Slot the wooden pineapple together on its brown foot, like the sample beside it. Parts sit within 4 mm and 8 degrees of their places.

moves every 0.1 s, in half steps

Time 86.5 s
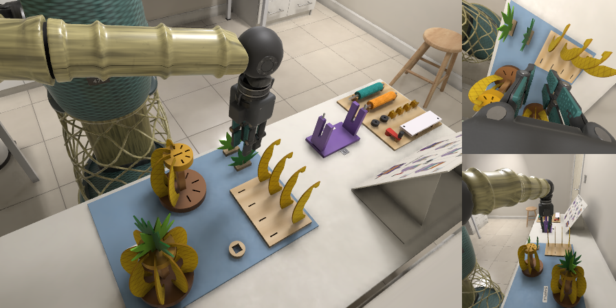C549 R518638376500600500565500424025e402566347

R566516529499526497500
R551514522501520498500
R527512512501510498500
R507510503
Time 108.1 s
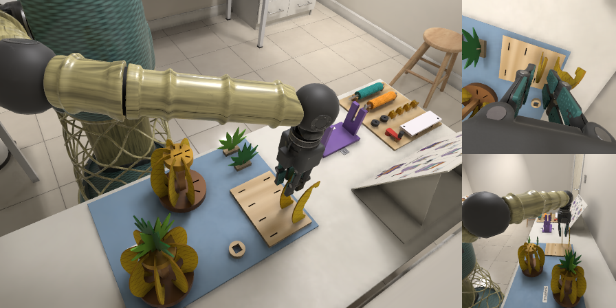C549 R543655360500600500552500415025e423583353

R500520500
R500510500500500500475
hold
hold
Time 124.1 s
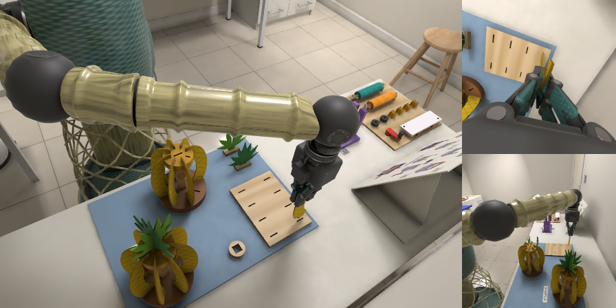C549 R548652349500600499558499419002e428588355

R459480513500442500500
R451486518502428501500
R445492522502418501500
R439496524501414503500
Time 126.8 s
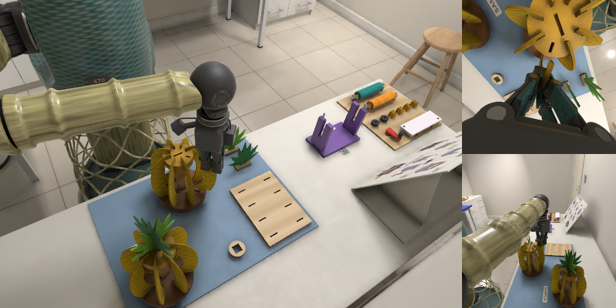C549 R496652368501600499523500597002e381592329

R476500505
R488504503
R497506501
R500506500
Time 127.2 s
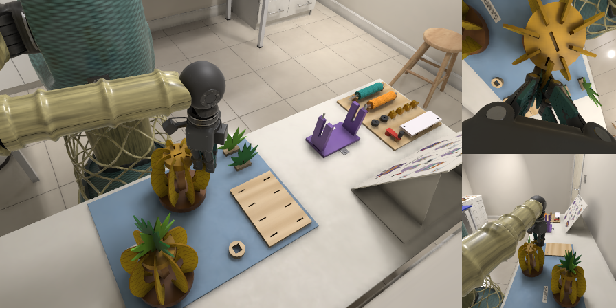C549 R492653369501600499523500597002e378592328

R500508500
hold
hold
hold
R500502500
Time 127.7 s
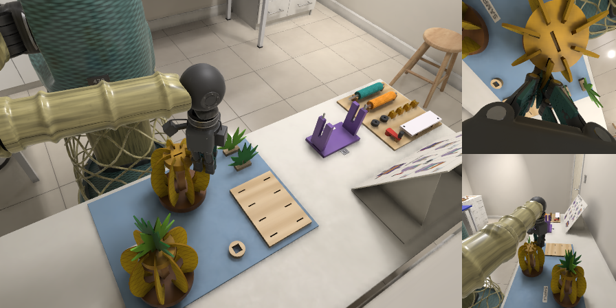C549 R492654369501600499523500597002e378593328

R500504500501500498500
R500506500
R500506500
R500508500
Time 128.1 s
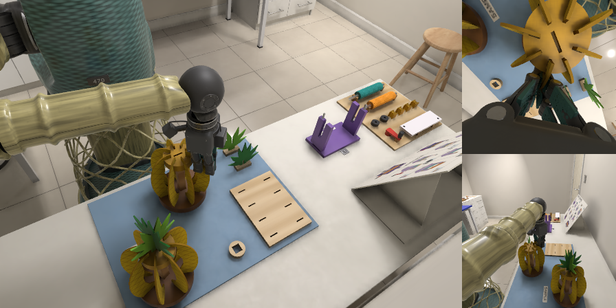C549 R492655369502600500523500597002e378594328

R500508500
hold
hold
R501500503
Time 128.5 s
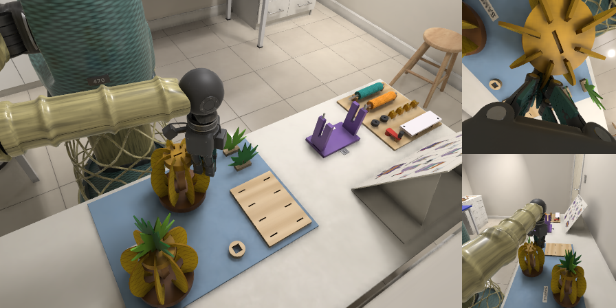C549 R492656369502600500523500597002e378594328

hold
R500500500
R500500500500500500510
R500500500500500500507
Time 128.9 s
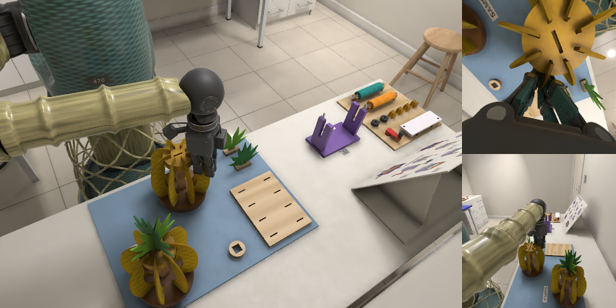C549 R492656369502600500523500597015e378594328

hold
hold
hold
hold
R502478501
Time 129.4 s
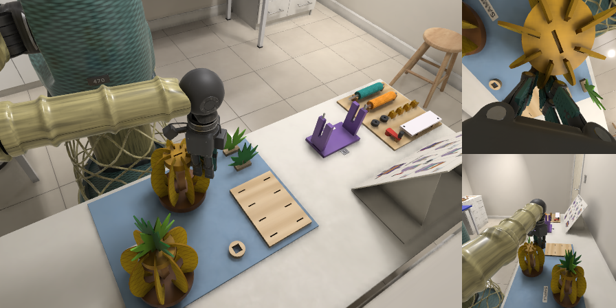C549 R492656369502600500523500597013e378594328

R502456501
R504438500
R509430500500504500513
R513438506500520500500
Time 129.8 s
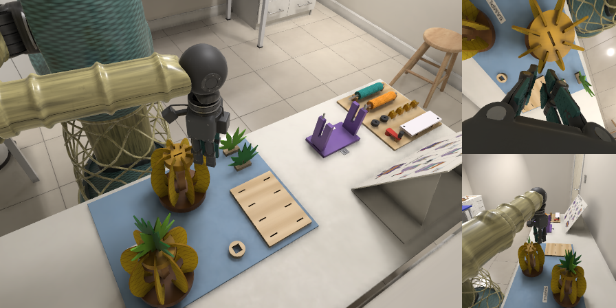C549 R494642369502600500526500596025e378588330

R512454516500540500500
R516474529500558500500e521470516
R518490538500572500500
R521506546500580500500
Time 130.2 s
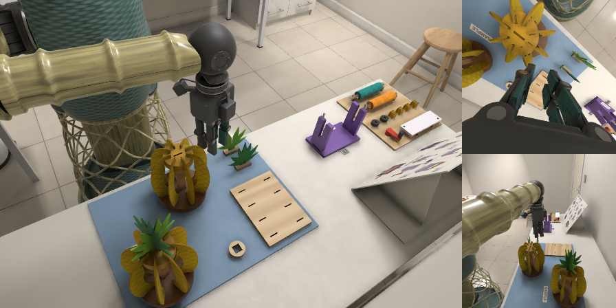C549 R497637376502600499568500574026e383580333

R522514553500586500500
R525522559500590500500
R523528562502592501500
R522532564503592499500
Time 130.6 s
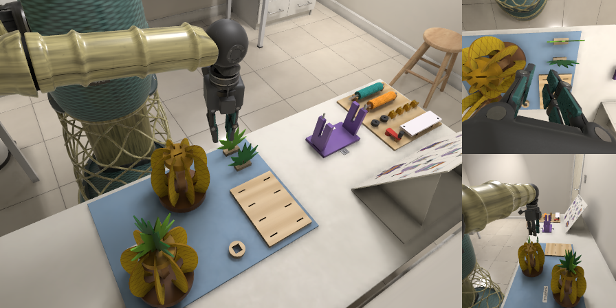C549 R502642387500600499598500522026e392572340

R523536562501592498500
R521536562501590498500
R522536560501588498500
R519536556501584498500
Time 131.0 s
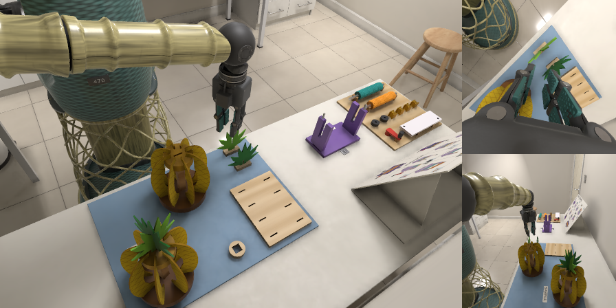C549 R507651403500600499585500447026e402566348

R517532551501578498500
R515528541501566498500
R512524532501550498500
R505518518501528498500
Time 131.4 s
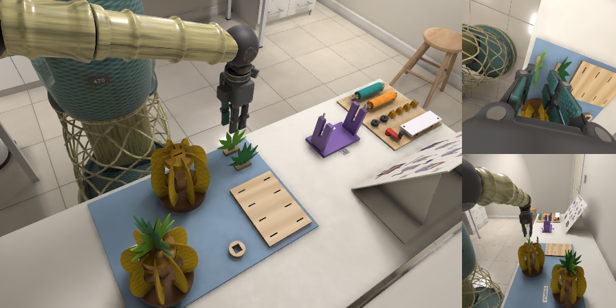C549 R510657411500600499554499416026e410561355

R500510504
R500504500
R500502500502500501500
R500500500
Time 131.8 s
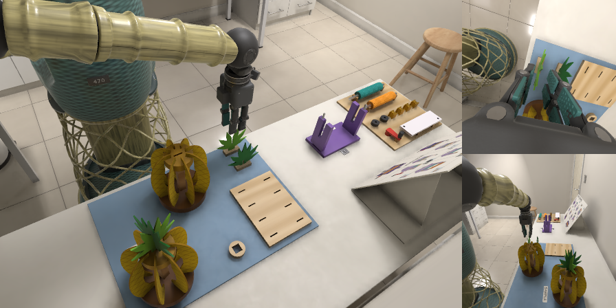C549 R510658411500600500552500415026e411562355

hold
hold
hold
R500516500
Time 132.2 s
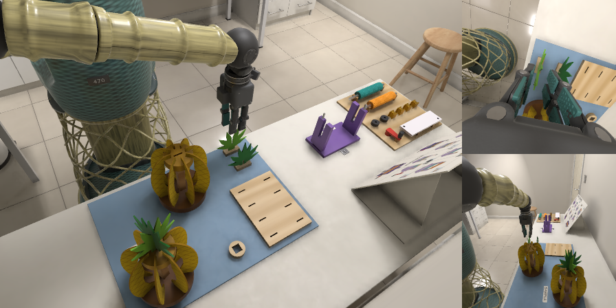C549 R510659411500600500552500415026e411562355

R500534500
R500548500
R500556500
R498558499
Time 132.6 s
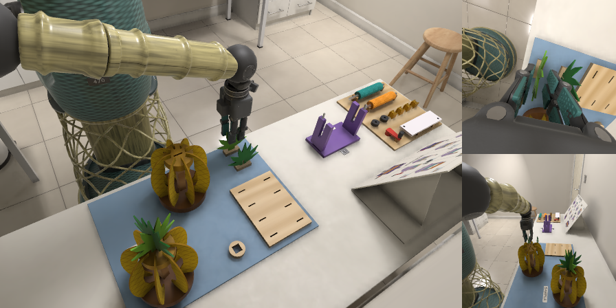C549 R510668411500600500552500415026e414566354

R497552501
R500538500
R500526500
R499516502
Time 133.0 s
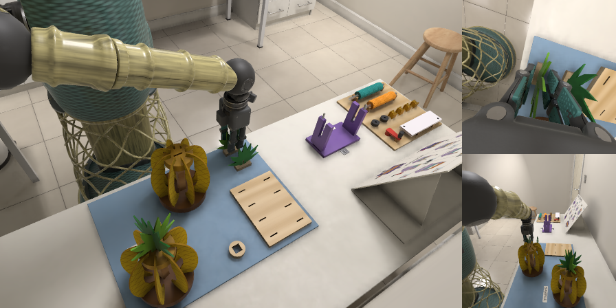C549 R510678411500600500552500415026e416571353

R499508502500500500474
R500502500
hold
hold
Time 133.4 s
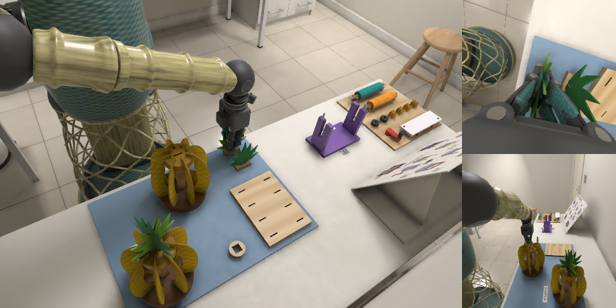C549 R510679411500600500552500415002e416571353

hold
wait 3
R500478500
R499456497
R489438486
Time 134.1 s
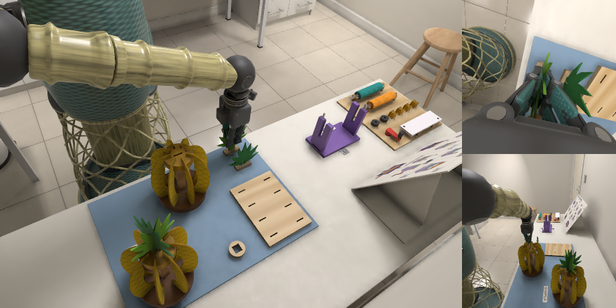C549 R510674411500600500552500415003e415569353

R476428474
R465420461
R458416451
R452414444
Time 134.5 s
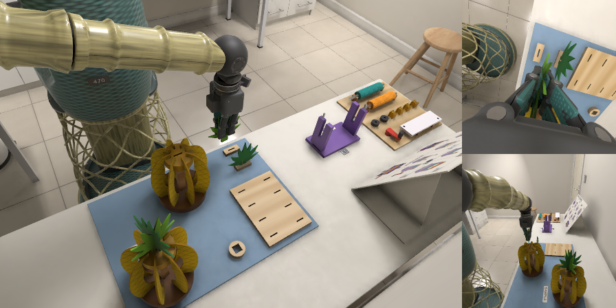C549 R503656403501600500552500415003e401561350

R449414443
R444418438
R439424434
R436436433499498502500
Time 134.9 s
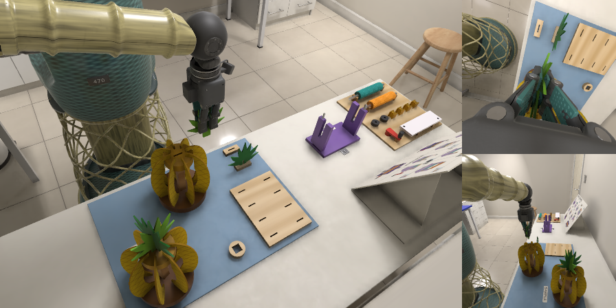C549 R490638389501600500552500415003e381555345

R437448433
R438468436
R441486439
R448502449
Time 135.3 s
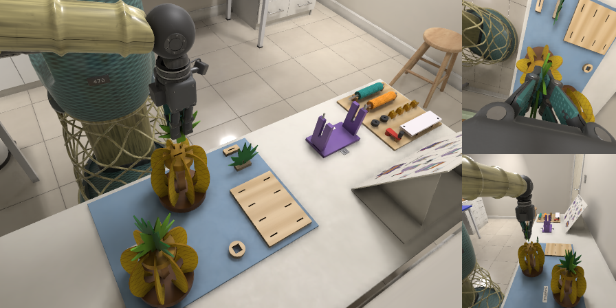C549 R477630375501600500553500415003e362554341

R456512461499502502500
R477512479
R493508495
R502506501
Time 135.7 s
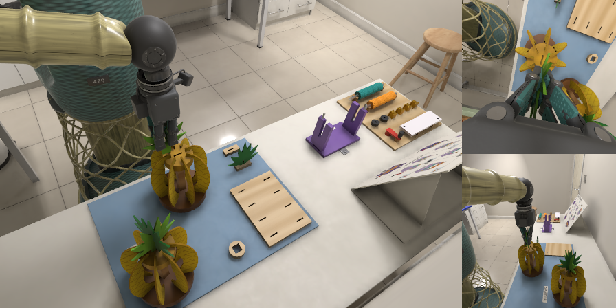C549 R471633369500600500553500415003e355556340

hold
hold
hold
hold
hold
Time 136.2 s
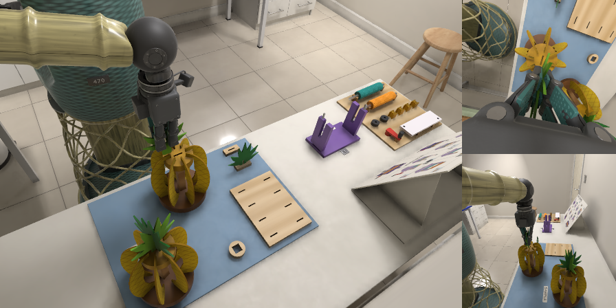C549 R471633369500600500552500415003e356556340

hold
R511502509
R525504518
R529508519
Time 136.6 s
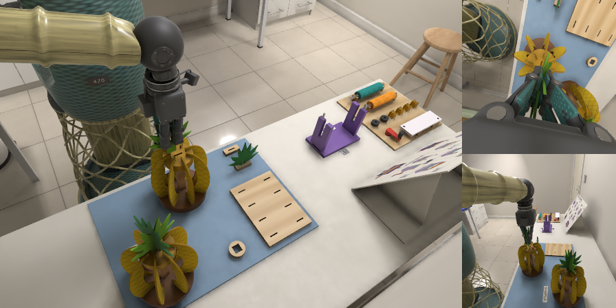C549 R474634372500600500552500415003e359556340

R522512514
R510516507
R502516501
R500514500
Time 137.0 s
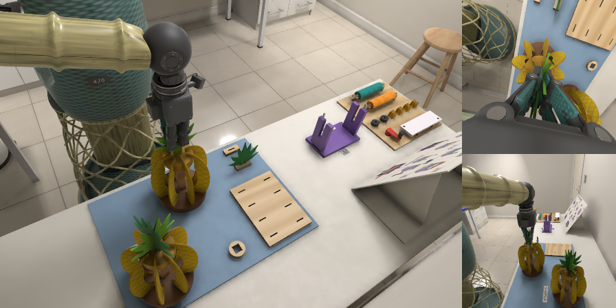C549 R476637373500600500552500415003e363557340

R500512500
R500508500
hold
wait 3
R500504500
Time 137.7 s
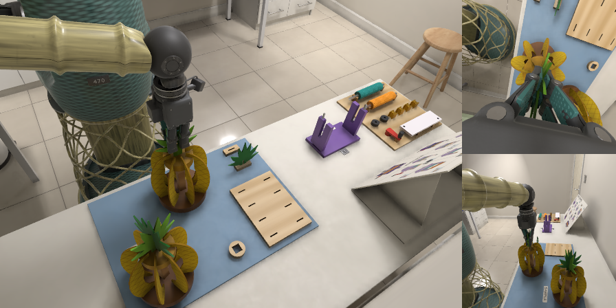C549 R476639373500600500552500415003e363557340

R500506500
R502506501
R502504501
R499502502
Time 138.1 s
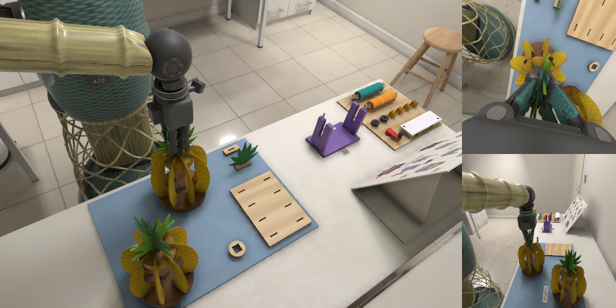C549 R476640373500600500552500415003e363558339

hold
R500500500
hold
R500500500500500500512
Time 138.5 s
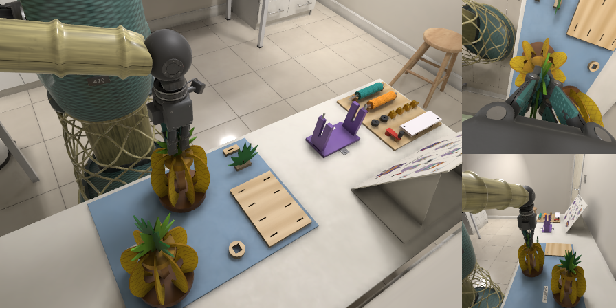C549 R476640373500600500552500415003e363558339

hold
hold
hold
R502500501
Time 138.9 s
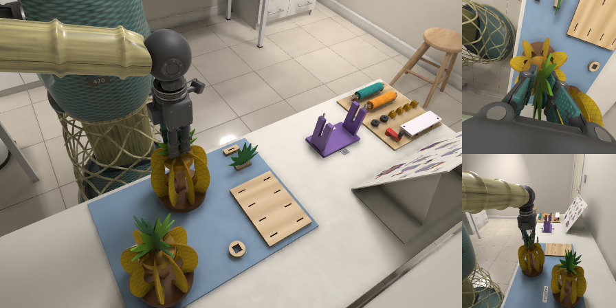C549 R476640373500600500552500415018e363558339

hold
hold
hold
R500472500
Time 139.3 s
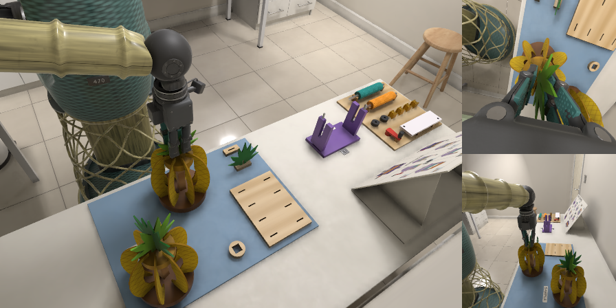C549 R476639373500600500552500415018e363558339

R500442500
R499418502
R501408503500500500508
R509424504
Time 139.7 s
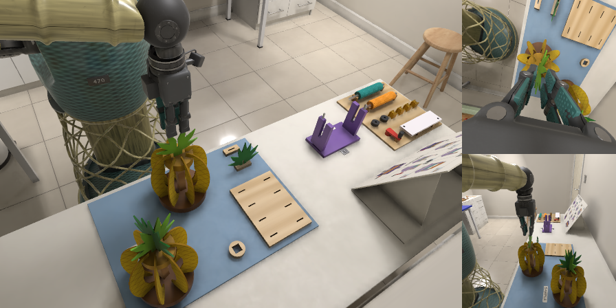C549 R476623373500600500552500415018e360551343

R518450510
R527478514
R530494515
R533508519
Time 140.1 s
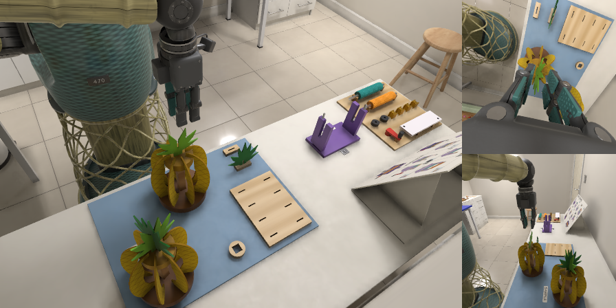C549 R482617376500600500552500415026e365548346

R536516522
R538526523
R540532524
R542536523
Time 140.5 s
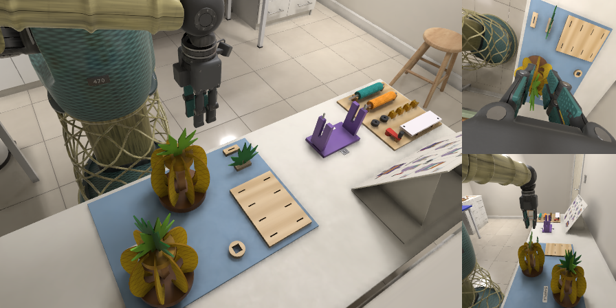C549 R491623381500600500552500415026e375549347

R542540523
R542544525
R543546526
R543544526
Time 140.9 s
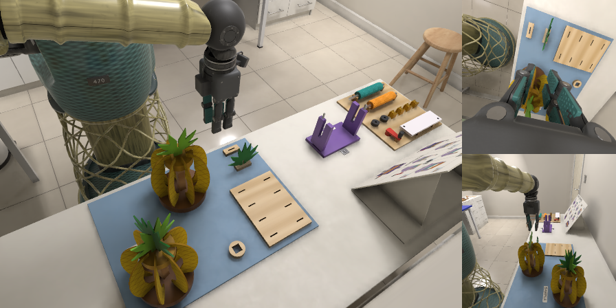C549 R500633387500600500552500415026e387553349

R543546526
R540548524
R540546524
R538544523
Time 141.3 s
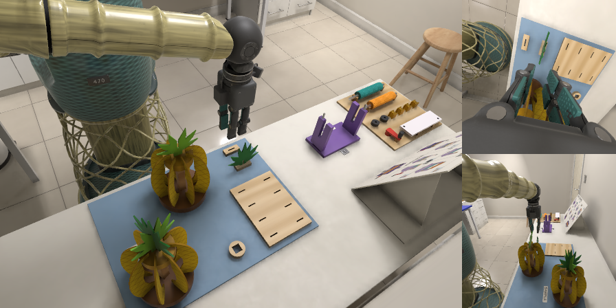C549 R510643392500600500552500415026e399558351

R536544522
R533540519
R530536517
R524532515
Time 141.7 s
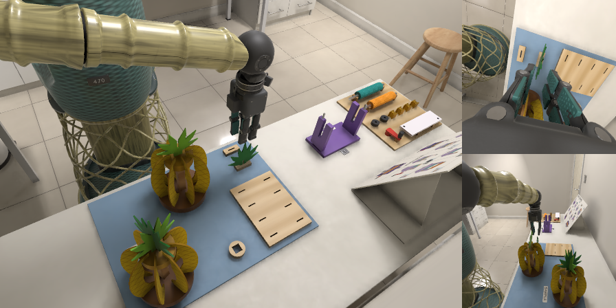C549 R516651396500600500552500415026e408562353

R519528511
R510518507
R503510503
hold
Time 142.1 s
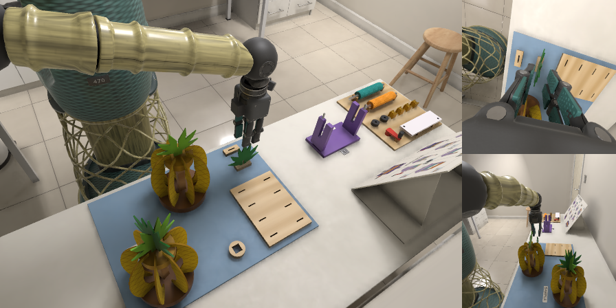C549 R519656398500600500552500415026e412565354

hold
hold
R498512499
R498526499
R500536500
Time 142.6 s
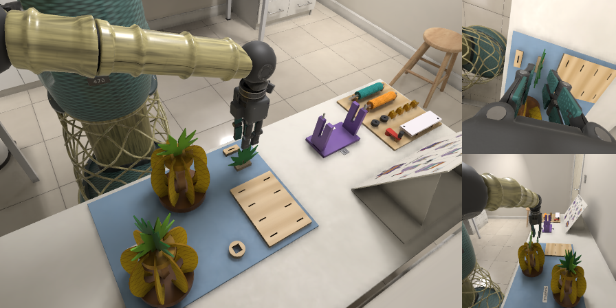C549 R518659397500600500552500415026e412566353

R500538500
R499530502
R499520502
R500512500
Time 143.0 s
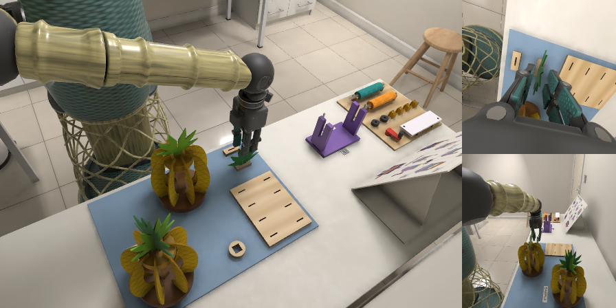C549 R518665398500600500552500415026e414569353

R500506500500500500474
R500502500
hold
hold
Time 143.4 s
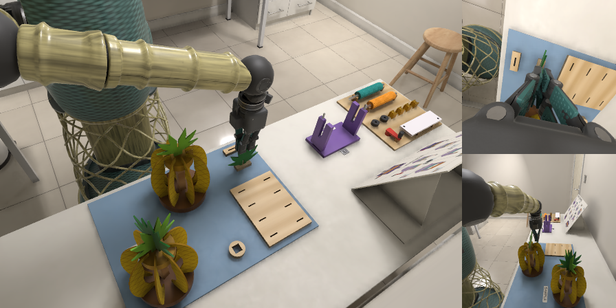C549 R518666398500600500552500415002e414570352

hold
R500500500
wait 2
R500478500
R498454499500502500500
